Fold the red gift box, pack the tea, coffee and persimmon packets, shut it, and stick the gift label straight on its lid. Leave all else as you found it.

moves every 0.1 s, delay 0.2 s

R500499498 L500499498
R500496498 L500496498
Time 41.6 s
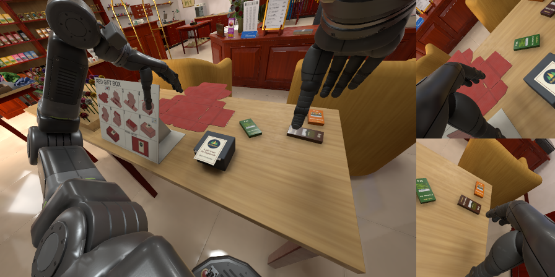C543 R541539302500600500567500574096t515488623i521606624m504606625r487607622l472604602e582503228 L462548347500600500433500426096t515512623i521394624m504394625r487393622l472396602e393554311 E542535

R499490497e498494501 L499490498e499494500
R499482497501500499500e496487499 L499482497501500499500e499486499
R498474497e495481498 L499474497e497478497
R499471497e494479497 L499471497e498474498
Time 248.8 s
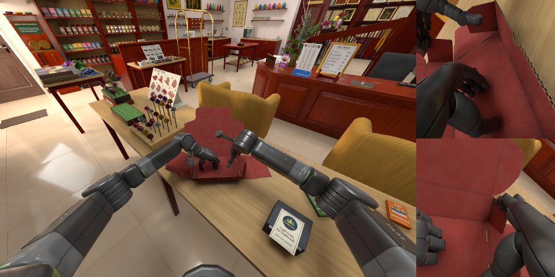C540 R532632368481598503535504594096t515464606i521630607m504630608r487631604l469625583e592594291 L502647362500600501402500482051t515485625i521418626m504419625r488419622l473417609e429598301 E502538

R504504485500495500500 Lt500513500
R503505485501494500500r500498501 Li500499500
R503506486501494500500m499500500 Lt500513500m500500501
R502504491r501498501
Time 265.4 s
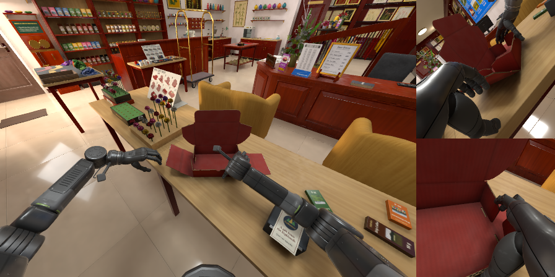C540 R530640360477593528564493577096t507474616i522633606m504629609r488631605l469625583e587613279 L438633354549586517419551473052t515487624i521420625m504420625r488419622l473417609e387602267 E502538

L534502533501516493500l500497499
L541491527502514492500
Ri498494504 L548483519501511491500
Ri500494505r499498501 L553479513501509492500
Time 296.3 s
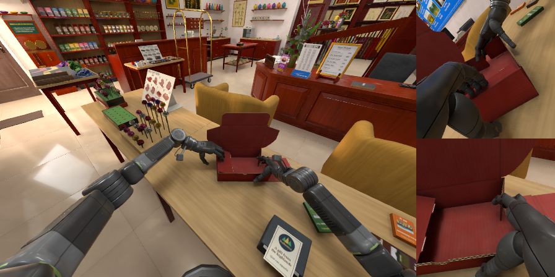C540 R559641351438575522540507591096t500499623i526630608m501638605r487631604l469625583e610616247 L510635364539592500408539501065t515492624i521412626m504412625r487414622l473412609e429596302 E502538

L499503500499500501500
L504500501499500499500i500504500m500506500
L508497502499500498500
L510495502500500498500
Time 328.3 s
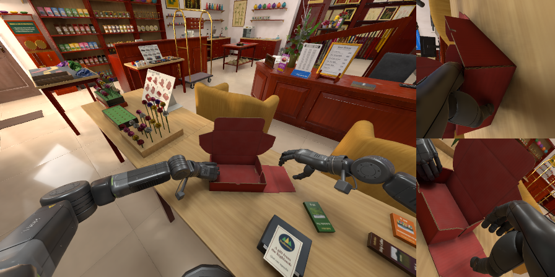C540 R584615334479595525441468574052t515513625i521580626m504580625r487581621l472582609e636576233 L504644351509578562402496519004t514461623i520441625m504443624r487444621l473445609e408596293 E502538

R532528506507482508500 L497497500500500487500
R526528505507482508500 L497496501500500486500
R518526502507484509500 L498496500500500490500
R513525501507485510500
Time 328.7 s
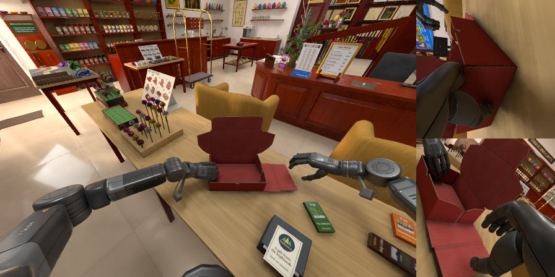C540 R597624337464589527430455555052t515513625i521580626m504580625r487581621l472582609e631589235 L504644351518576562402508519004t514461623i521442625m504443624r487444622l473444609e405597291 E502538

R510524499507485511500 L499498499
R509523499506485511500
R505515499504490507500
hold
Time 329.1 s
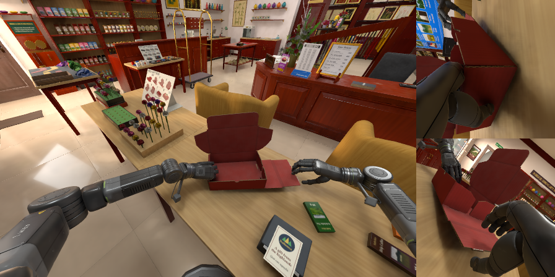C540 R603634337446580526429439535052t515513625i521580626m504580625r487581621l472582609e623601246 L504643351523575562403514519004t514461623i521442625m504443624r487444622l473444609e403597289 E502538

hold
hold
hold
hold
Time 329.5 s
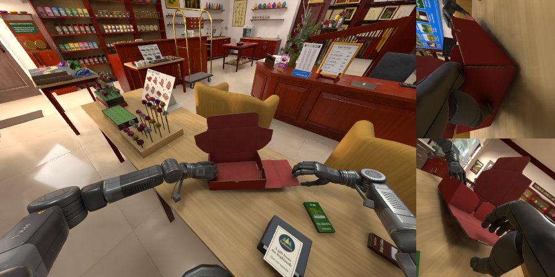C540 R603637337441576525429436529052t515513625i521580626m504580625r487581621l472582609e619603253 L504643351523575562403514519004t514461623i521442625m504443624r487444622l473444609e403597289 E502538

hold
R499499500
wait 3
R496506499502496504500
R492512498503493508500
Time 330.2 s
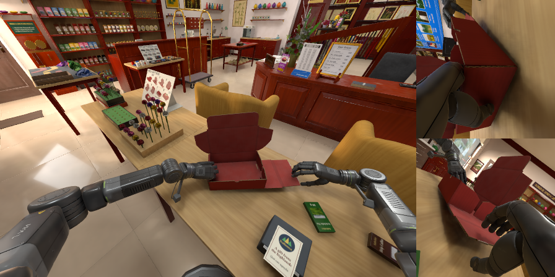C540 R604637337441577525429436529052t515513625i521580626m504580625r487581621l472582609e619603254 L504643351523575562403514519004t514461623i521442625m504443624r487444622l473444609e403597289 E502538

R486511499502494508500
R483504499501497504500
R481500499
R482498499
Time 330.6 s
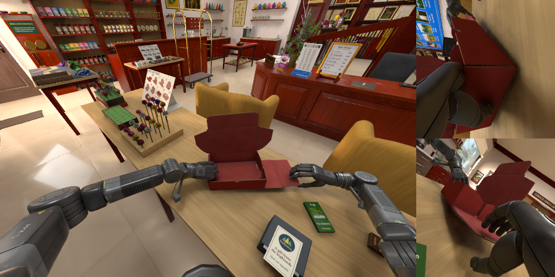C540 R601640337433571523433430523052t515513625i521580626m504580625r487581621l472582609e615604259 L504643351523575562403514519004t514461623i521442625m504443624r487444622l473444609e403597289 E502538

R486490499500499499500 L500501499501500505500
R490481501500498500500e506495496 L501503499501500510500
R489469503500496500500 L502504499501501513500
R483461505500493500500 L501503499500500513500
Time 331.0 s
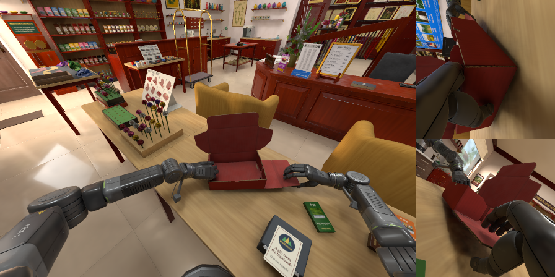C540 R594640337433571522433429522052t515513625i521580626m504580625r487581621l472582609e615607257 L504644351522576562403512519004t514461623i521442625m504443624r487444622l473444609e403598290 E502538

R475455507500492500500 L500503499500500509500
R468455510500493500500t500502499
R461459511500495500500 Lt502472487m501506497r501503499
R456465511500495500500
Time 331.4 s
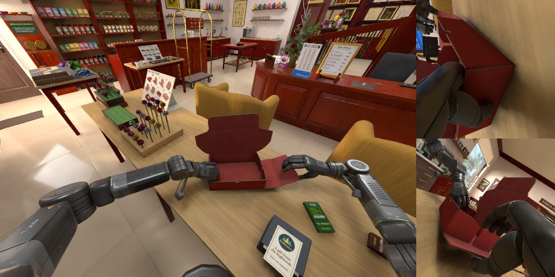C540 R588626339431571517431429517053t515512625i521580626m504580625r487581621l472582609e616603258 L504644351509577563402497519004t515461623i520442625m504444623r487446621l473445609e407597293 E502538

R452474511500495501500e490500515 Lt501471486m501503499
R450481511501495501500e487501518
R453489508501496500500t500503500 Lt500469485i500517493
R463495504
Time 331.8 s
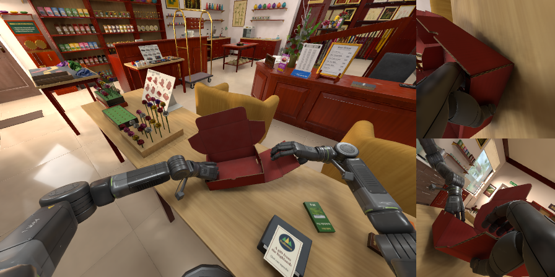C540 R572612343431571511430430512053t515512624i521580626m504580625r487581621l472582609e614602264 L504644351509577563402497519004t517463624i520442625m505446622r488448620l473445609e408597293 E502538

R494504501t500507501
R528510499
R550513498t499510500
R555513497500501501500 Lt498469485m500501499
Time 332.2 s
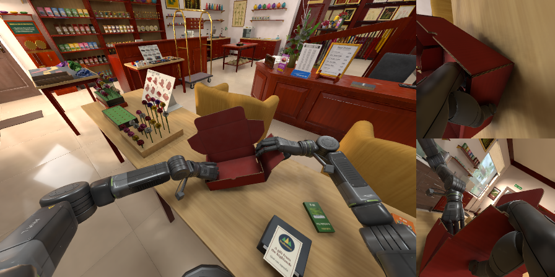C540 R560610346431572509429430509057t515508624i521580626m504580625r487581621l472582609e611604267 L504644351510577563402497519004t517463624i521442625m505446623r488449620l473445609e408597293 E502538

R556511494499504498500
R555510491499507494500e518486490
R554510489498509492500e521486483 Lt500472486i498519492m500505498r500502499
R553509488498510491500t501500500e520486482
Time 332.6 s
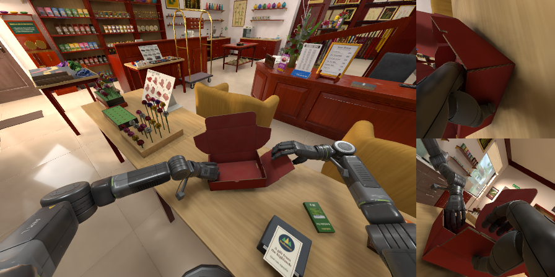C540 R579616345431571510430430511048t515517624i521580626m504580625r487581621l472582609e613601267 L505644351510577563402497519004t516461624i522441625m505443624r488447620l473445609e408597293 E502538

R551510488497511490500t500497500 Lr501506498
R549513489498510490500t500496500
R535527492498506490500
R520537496498502491500
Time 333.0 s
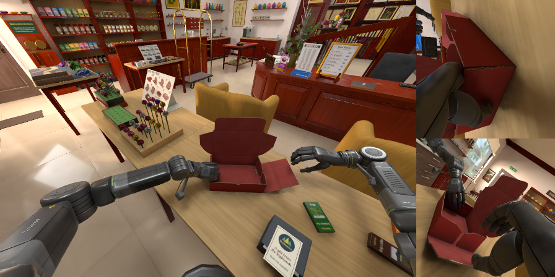C540 R601620341441579516424439522048t515517624i521580626m504580625r487581621l472582609e621595260 L504644351509577563402496519004t514460623i520441625m505442624r487445621l473445609e408597293 E502538

R506529499498500494500
R501512499
hold
Lt502474487r501507497
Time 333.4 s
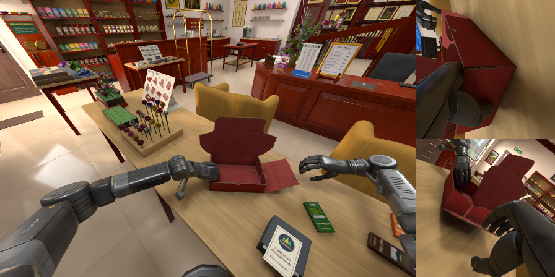C540 R611632339451585517419448528051t515514624i521580626m504580625r487581621l472582609e621595260 L504644351509577563402496519004t514460623i520441625m505442624r487445621l473445609e407597293 E502538

hold
R492507504501498502500t500494500i500505500m500505500r500505500l500505500
R481522510502495506500i500506500l500503501
R467520514502492509500
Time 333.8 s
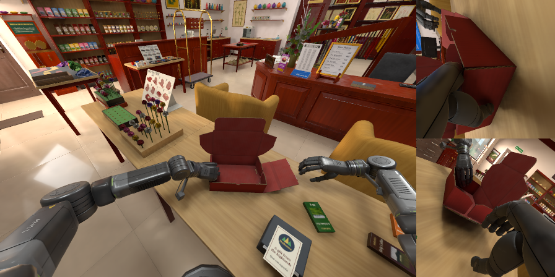C540 R612633338451586517419448528051t515514624i521580626m504580625r487581621l472582609e621595260 L504644351509577563402496519004t514460623i520441625m505442624r487445621l473445609e407597293 E502538

R458499514502491509500l500502500
R451480513502491508500i500511501 Lt503470486i500515494m500503499
R446473512502491508500i501521502e491508504 Li500512494m500501499
R443477511501492507500i501528503 Lt506467485i500513494m500503499r500501500
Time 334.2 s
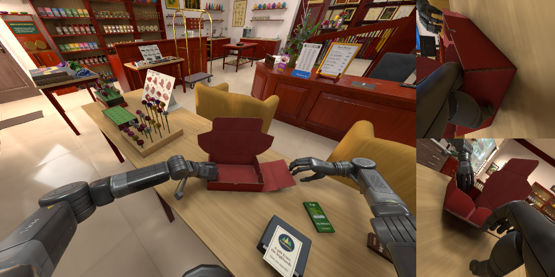C540 R603636343442580515423440520053t514508624i520568623m504585625r487586621l472586610e613597270 L503645352508577563402495518004t513464624i520445624m505445623r488448620l473445609e407597293 E502538

R449475508501494507500i500504500 Lt505470485i500517492m500506497
R451481506501495505500i500498500 Lt505471486r501504499
R455490504500495501500t501500500i500495500 Lr501505498
R462498502500496495500t501501500
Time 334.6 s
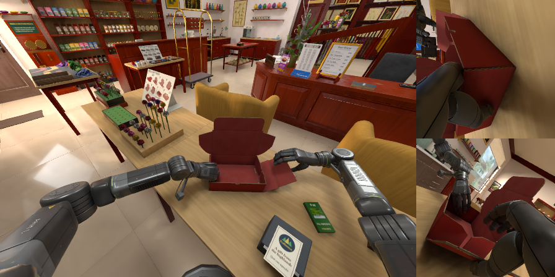C540 R582627347433573510428432510065t514508624i521590625m504585625r487586621l472588609e610600272 L504645351509577563402496519004t514462624i519443625m505444624r488446621l473445609e408597293 E502538

R468505501499497490500
R474511501499498485500
R479516501499498482500t500502501
R485519501499498481500t500503501
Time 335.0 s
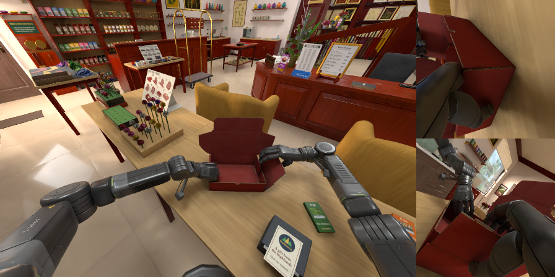C540 R567625348436576506424436506064t515507624i521586625m504585625r487586621l472588609e607603273 L504645351509577563402496519004t514462624i518443624m504444623r488447621l473445609e408597293 E502538

R492522500499498482500e502494504
R497518500500499486500t500504500
R499516499499499492500t500504500
hold
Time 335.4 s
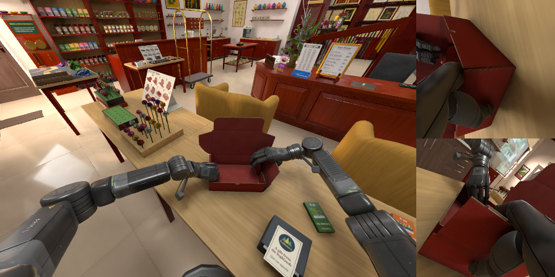C540 R562632349456590503410456505064t515507625i521586625m504585625r487586621l472588609e607602275 L504645351509577563402496519004t514462624i518443625m504444623r488447621l473445609e408597293 E502538

Rt500509500
Rt500510500 Lt504471486
R497508498t500512500
R499502499497500503500t499506500i500498500m500499500r500496500l500495500
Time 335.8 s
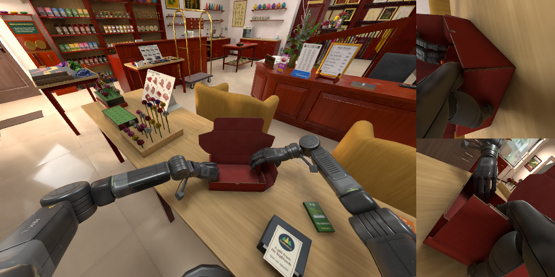C540 R563634350464593505407464504068t516502624i521586625m504585625r487586621l472588609e608600275 L504645351509577563402496519004t514462624i518443624m504444623r488447621l473445609e408597293 E502538

R504491500497499506500t500515500i500493500m500496500r500494500l500494500
R511478501497499510500t501527498i499487499m500493499
R519466501498500512500t502534496i499484499m500492499
R528461500499502512500t499497500i500504500m500502500r500503500l500503500
R537463497500505511500t499486501
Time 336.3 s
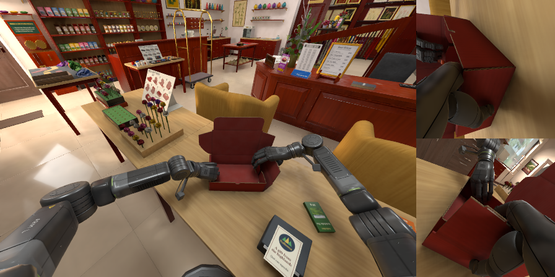C540 R565631350459591503409459504051t516514624i521579625m504581625r487581621l472582609e608600275 L504645351509577563402496519004t513462623i518443624m504444623r488447621l473445609e408597293 E502538

R546471495500508509500t499479501m500505501 Lt502471487i502518492
R554482493500510506500t500487499
R554496492500511502500t500497500
R553506492500512500500t500503500e517492484
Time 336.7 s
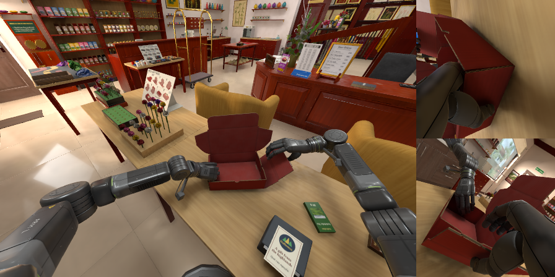C540 R578617349446584506416446509057t515510624i521582625m504583625r487583621l472585609e613596273 L504644351509577563402496519004t514462624i519443625m504445623r488448620l473445609e408597293 E502538

R548514493500512498500t500505500
R543521494499510498500t500504500
R538525495499509497500
R536528496499508497500
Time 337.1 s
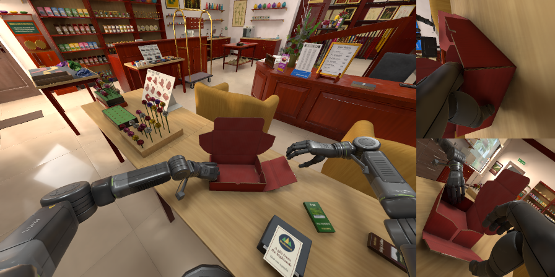C540 R599618347447583515420445522059t515509624i521582625m504583625r487583621l472585609e618593267 L504644351509577563402496519004t514462624i522443625m504444623r488447621l473445609e408597293 E502538

R529524496499506496500
R515513497
R504503499500501498500
hold
